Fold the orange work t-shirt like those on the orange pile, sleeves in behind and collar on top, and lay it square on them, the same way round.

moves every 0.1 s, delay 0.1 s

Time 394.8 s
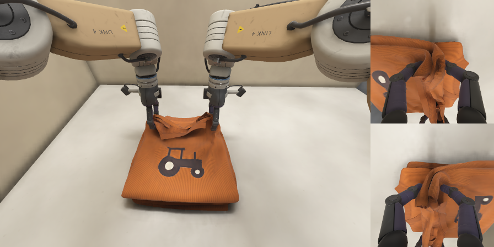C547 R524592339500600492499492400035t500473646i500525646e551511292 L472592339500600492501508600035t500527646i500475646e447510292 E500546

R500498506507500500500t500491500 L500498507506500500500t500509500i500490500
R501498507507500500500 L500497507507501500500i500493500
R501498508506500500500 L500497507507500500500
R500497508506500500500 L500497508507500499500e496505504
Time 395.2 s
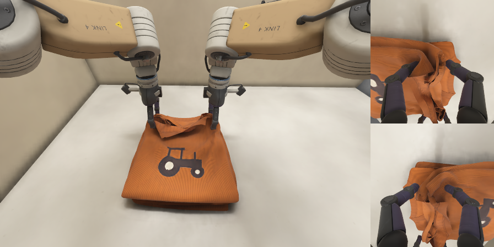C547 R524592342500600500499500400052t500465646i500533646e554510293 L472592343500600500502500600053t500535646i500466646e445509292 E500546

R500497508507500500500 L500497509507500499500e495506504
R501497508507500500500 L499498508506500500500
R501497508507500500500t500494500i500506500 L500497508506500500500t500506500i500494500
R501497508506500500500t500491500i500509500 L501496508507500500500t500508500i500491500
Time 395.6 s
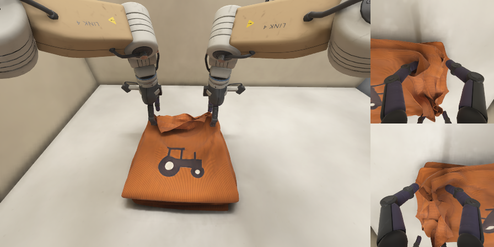C547 R524591347500599510499510401054t500464646i500535646e555509293 L472592347500599510502490599055t500536646i500465646e442509293 E500546

R500497509506500500500t500493500 L500497509507500500500t500507500
R500497509506500500500 L500497509506500500500
R500497509507500500500 L500497509506500500500
R501496509507500500500 L500496509507500500500
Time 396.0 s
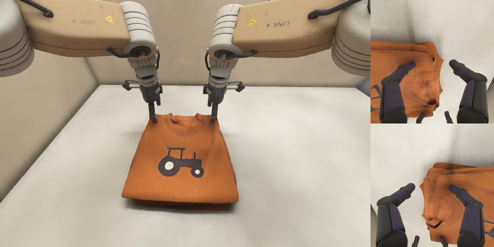C547 R524591351500598519499519402070t500456646i500543646e556508293 L472591352500598519502481598071t500544646i500457647e441509293 E500546

R501496509506500500500 L500496509507500500500
R500497508505500500500e501507503 L500497508506500500500
R500498507505500500500e501508504 L500498507505500499500
R501498505504500500500e500507504 L500498504
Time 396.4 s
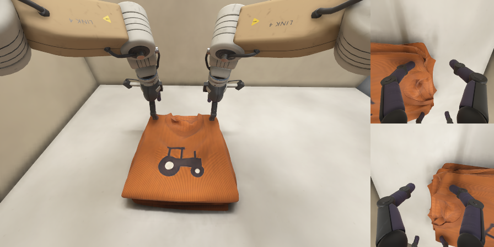C546 R524590356500596527499527404071t500456646i500544646e557509293 L472590357500596528502472596072t500544646i500456646e440509293 E500546

Re500506503 L500498502502500500500
R501498500501500500500
R501499499
hold
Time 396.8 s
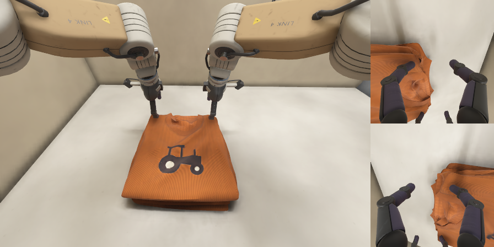C547 R524589358500595530499530405072t500456646i500544646e558510294 L472589359501595531502469595072t500544646i500456646e439509293 E500546

hold
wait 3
R500496499501500500500t500494500i500505500 L499496499t500506500i500494500
R500493499t500493500i500507500 L500493499t500507500i500493500
R500488499501500500500i500507500 L500488499501500500500
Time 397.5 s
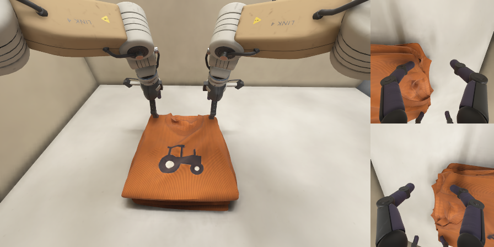C547 R524589358500595531499531405074t500455646i500545646e558510294 L472589359501595532502468595074t500545646i500455647e439509293 E500546

R500483499501500500500i500503500 L500483499
R501479498501500500500 L498479498i500499500
R502478497502500500500t500495500i500504500 L498478497501500500500t500505500i500495500
R504478493t500492500i500507500 L496478493t500508500i500492500
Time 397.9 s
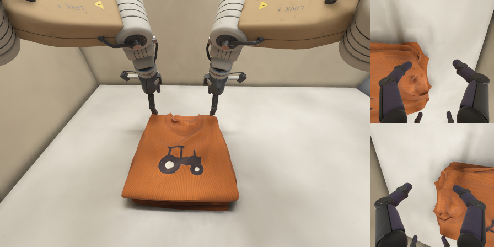C547 R525582358500594533499533406085t500449646i500551647e558507292 L472582359501595533502467595085t500551646i500449647e439506291 E500546

R506479489500500499500 L495480489
R506481485 L493480486i500496500
R507482483499500500500 L492481484499500500500
R508482483 L492482483
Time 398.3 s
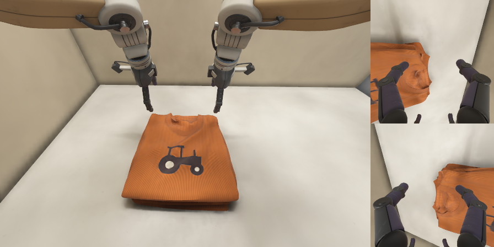C547 R527574354501594533499533406099t500442646i500558647e562501289 L470574355501594533502467594100t500559646i500442647e436500288 E500546

R508482483499500500500 L492482483
R507482483 L492482483499500500500
R507481483498501500500 L491481483498499500500
R508481483 L492481483
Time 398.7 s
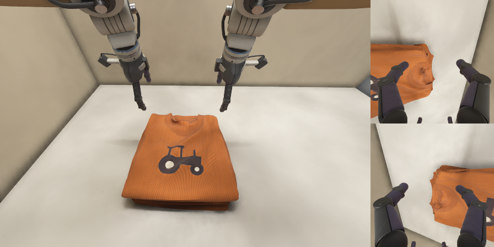C546 R530566347500595533499533405100t500441646i500558647e567495286 L466566348501595532502468595100t500559646i500442647e430494284 E500546

R508481483499500500500 L492482483499500501500
R508482483 L492481484
R507482483499500500500 L493482484499500500500
R506483485e503487487 L493484485498500500500
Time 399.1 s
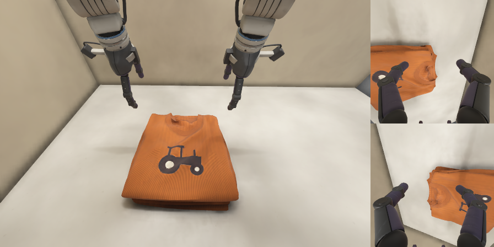C546 R533559341500595532499532405100t500441646i500558647e572490281 L463559342500595531502469595100t500559646i500442647e426489279 E500546

R505486487e500487486 L494486487
R504490490499500500500e499492491 L496489491
R503493493 L497493494
hold
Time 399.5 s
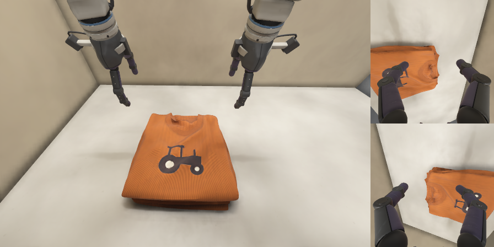C546 R535554336500595531499531405100t500441646i500558647e574485276 L461554337500595530502470595100t500559646i500442647e423486276 E500546

L500498498
hold
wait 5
R501501497499500500500t500508500i500495500 L500501497t500492500i500510500
R502504494 L499503495499500500500
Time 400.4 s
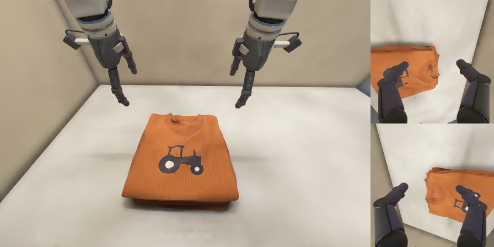C546 R535553336500595530498530405100t500441646i500558647e574484275 L460553337500596530502470596100t500559646i500442647e423485275 E500546

R503508490498500500500t500506500i500495500 L497508491498500500500t500494500i500505500
R503512486497500500500t500501500i500495500 L496513487497500500500t500499500i500503500
R504516484496500500500i500495500 L495517484496500500500
R504519482496500500500t500501500i500496500 L494518482496500500500t500499500
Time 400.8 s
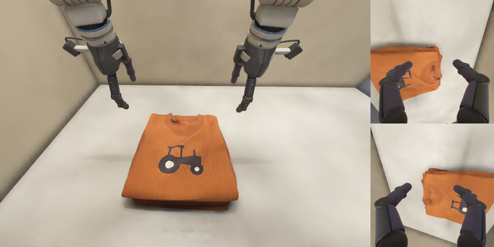C546 R536557332500596527499527404087t500449646i500552646e577485276 L459557334500596527502473596085t500551646i500450647e420486276 E500546

R505520481496500500500t500503500 L494519481496500500500
R505519480495500500500t500502500i500495500 L494520480495500500500t500494500i500511500e489505503
R505520480495500500500t500510500i500483499 L494520481495500500500t500498500i500501500
R505520480495500500500t500502500i500494500 L494520481495500500500t500492500i500511500
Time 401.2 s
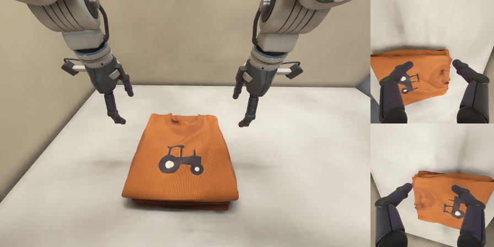C546 R538566325500598522498522402081t500451646i500548646e582488278 L457566326500598521502479598080t500550646i500453647e414489277 E500546

R505520481495500500500t500499500i500505500 L494520481496500500500t500501500i500495500
R505519481495500500500 L494519481496500500500
R505519480495500500500i500507500 L494520481495500500500
R505520481496500500500 L494520481495500500500
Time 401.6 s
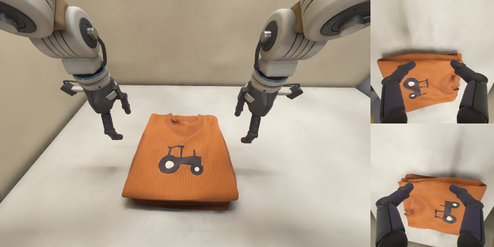C546 R540575317501599515498515401077t500452646i500546647e586491281 L454575318500599516502484599076t500547646i500455647e410492279 E500546

R504521482496500500500 L494521482496500500500
R504521483496500500500e503509506 L495521483496500500500
R503522485495500500500 L496522486496500500500
R502523489496500500500 L497523489496500500500
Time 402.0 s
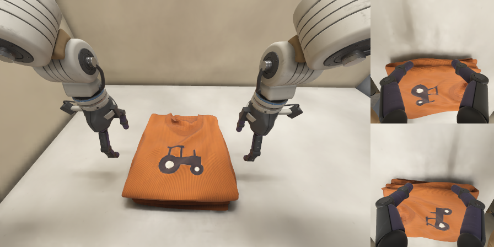C546 R542584309501600509498509400079t500452646i500548646e589495283 L452584311500600509502491600080t500548646i500452647e406496281 E500546

R501525491496500500500 L498525491496500500500
R501525492496500500500 L499525492496500500500
R501522492497500500500 L500522493497500500500e503512509
R501519493498500500500 L500519493497500500500e503510508
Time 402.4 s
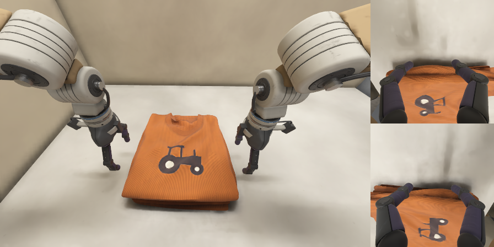C546 R543595306501600503498503400080t500452646i500548646e589501288 L451595307500600503501497600080t500548646i500452647e405503285 E500546

R501513495498500501500 L499513495
R501508497 L500508497
L500503498
R500500499
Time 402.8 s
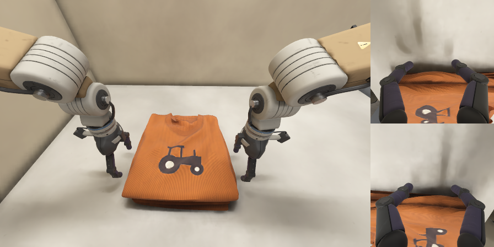C546 R543602304500600500498500400080t500452646i500548646e589506290 L451602306500600500501500600080t500548646i500452647e406506287 E500546

hold
hold
Rt500506500i500495500 L501499499t500495500i500505500
R499500498 L501500498
R498501497i500495500 L502501497t500495500
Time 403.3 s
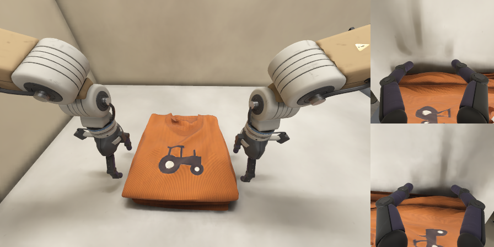C546 R543602304500600500498500400079t500452646i500548646e589506290 L451602305500600500501500600080t500548646i500452647e406506288 E500546

R497502497t500504500i500495500 L502502497499500500500i500505500
R496502497i500494500 L503502497t500496500i500505500
R496503497t500516498i500477497 L504503496i500506500
R496503497t500506499i500491499 L504503496t500484498i500522496
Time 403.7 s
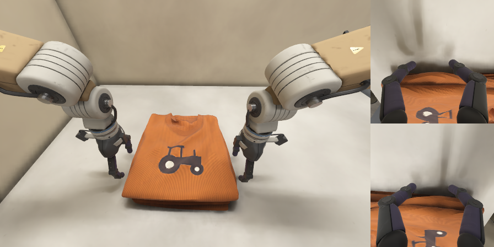C546 R542603303500600500498500400065t500459646i500541646e588507291 L452603305500600499501501600067t500542646i500459647e407507288 E500546

R495503497t500498500i500504500 L504502497t500495499i500508499
R494501497 L505501497t500502500i500496500
R494500498i500508501 L506500498
R494499499 L506499498
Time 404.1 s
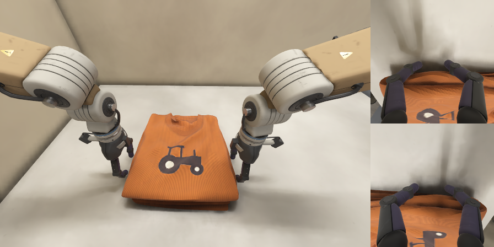C546 R540605302500600500498500400057t500462646i500536646e586508292 L454605304500600499501501600049t500535645i500469646e408508289 E500546

R494499499 L506499499t500502500
R494499499 L506499499
R494499499 L507499499
R494499499 L507498498
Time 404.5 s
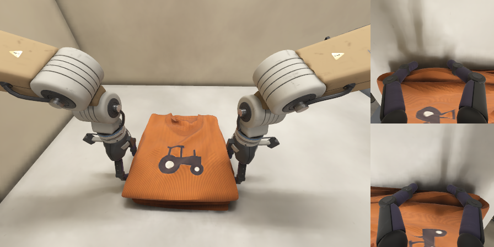C546 R537605302500600500498500400061t500461646i500539646e583508293 L456605303500600499501501600061t500539646i500462646e411508290 E500546

R494499499 L506498498
R494499499 L505499499
R495499499 L505499499
R496499499 L504499499
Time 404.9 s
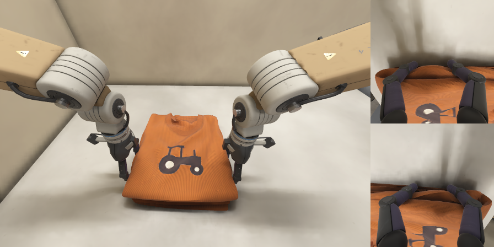C546 R535605302500600500498500400061t500461646i500539646e581508293 L459605303500600499501501600061t500540646i500462646e413508291 E500546

R497499499500499500500t500499500 L503499499i500499500
hold
hold
Li500499501
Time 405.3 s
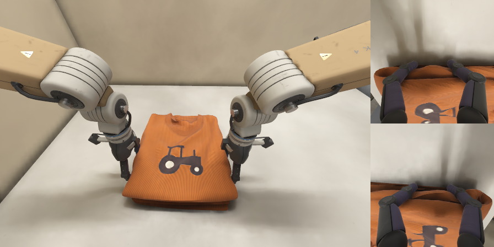C546 R534605302501600500498500400061t500461646i500539646e580508294 L459605303500600499501501600062t500539646i500461647e414508291 E500546

hold
Rt500499501
Ri500501500 Li500499500
hold
R498499499
Rt500498500 Lt500501501
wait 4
R499499499 L501499499t500501500
R500499499i500501501 L499499499
R503499499 L497499499
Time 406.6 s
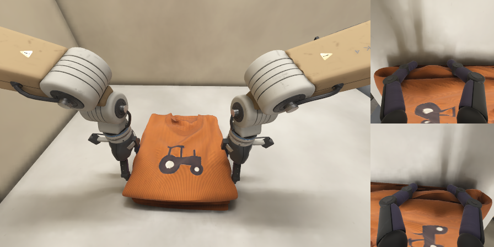C546 R534605302500600500498500400062t500461646i500539646e580508294 L459605304500600500501500600062t500539647i500461647e414508291 E500546

R506499499 L494499499
R509498499i500499500 L491498499501501500500i500501500
R511498500t500501499 L489497500
R511496501t500506499i500492498e510496496 L489496501t500500499
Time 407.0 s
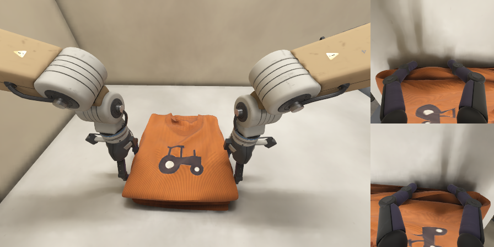C546 R536605302500600500499500400064t500459646i500540647e583508293 L457605303500600500502500600063t500540647i500461647e411508290 E500546

R510494502t500510499i500486498 L490494502
R509493502t500499501i500501500 L492493502
R508494501t500496501 L493494502
R506495501 L495495501
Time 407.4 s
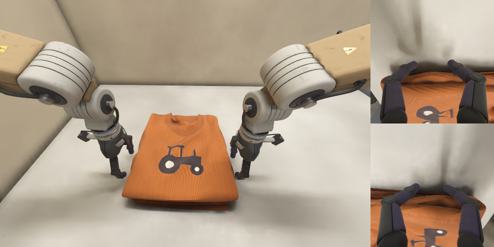C546 R540603303500600500499500400048t500466645i500531646e586506291 L453603304500600500502500600062t500540646i500461647e407507289 E500546

L497496501
R501498500501500501500
hold
hold
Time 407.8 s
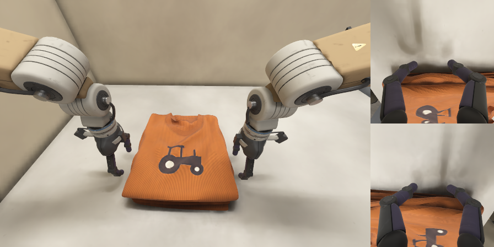C546 R542602304500600500499500400061t500461646i500538647e588506291 L451602305500600500502500600062t500540646i500461647e406507288 E500546

hold
R501495499t500488500i500512500 L499496498t500512501i500488500
R502491499501500499500t500480500i500519500 L499491498501500500500t500519501i500481500
R503484498502500499500 L498484498502500500500t500516500e498488492
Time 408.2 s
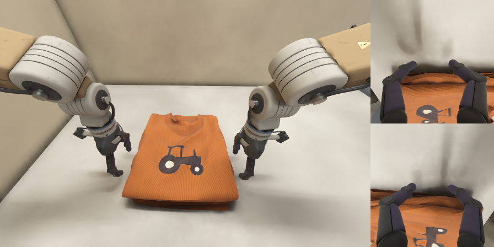C546 R542601304499600501499501400073t500454647i500544647e589505290 L451601305500600501502499600074t500546646i500456647e406506287 E500546

R503477498503500500500t500491499 L496477499503500500500
R504471498504500500500 L496471499504500500500
R505467498504500500500 L496468498504500500500
R505467498504500499500i500501500 L495467498504500500500
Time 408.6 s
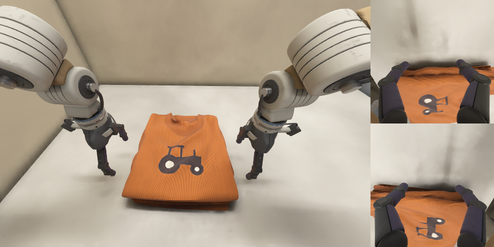C546 R544591304500600506499506400099t500442646i500557647e591500286 L450591305500600506502494600099t500558646i500443647e403500283 E500546

R505467498504500499500t500496500i500505500e504480482 L495467498504500500500t500504500i500495500
R503468497504500500500t500485500i500516500 L496468497504499500500t500516500i500483500
R503467497504501500500t500487501i500516500 L497468497504500500500t500514500
R503468496504501500500 L498468496504500501500t500509500
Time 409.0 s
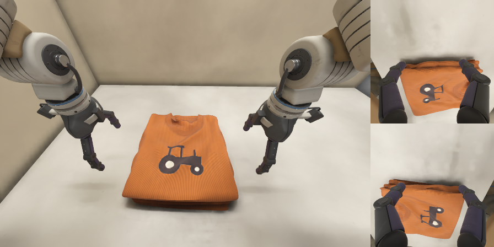C546 R546577303500599512499512401120t500432646i500568647e594492278 L448577305501599512501488599121t500569647i500431647e400494275 E500546

R502469496503500499500t500496500 L498469496504500501500t500503500
R502469496504500499500 L498468496504500500500e499486481
R502470496504500500500 L497469496503500500500
R502468496504500500500 L498469496504500500500
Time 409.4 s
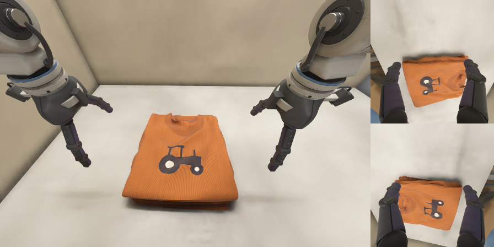C546 R547564302501598518499518402126t500425646i500575647e596486270 L447564304501598518502482598126t500575646i500425647e398488267 E500546

R502469496504500500500 L498470496504500500500
R502472496503500500500 L498472496504500500500
R502477497503500500500e498490485 L498476496503500500500
R501483498e497492488 L499483497
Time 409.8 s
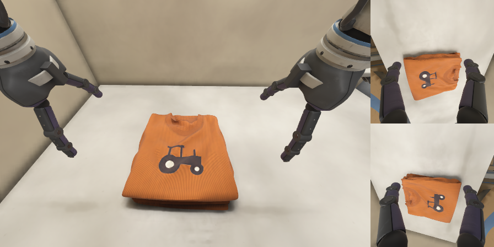C546 R548552301500597523499523403126t500425646i500574647e597481263 L446552303501597523502477597126t500575646i500425647e397483260 E500546

R500489498e497496494 L500489498501500500500
R500494498 L500494499
R500497499501500500500
hold
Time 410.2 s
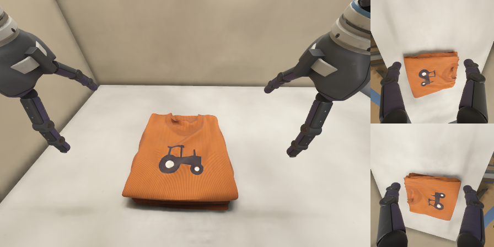C546 R548548301500597524499524403126t500425646i500574647e597479259 L445548302501597524502476597126t500575646i500425647e398482257 E500546

hold
hold
hold
hold
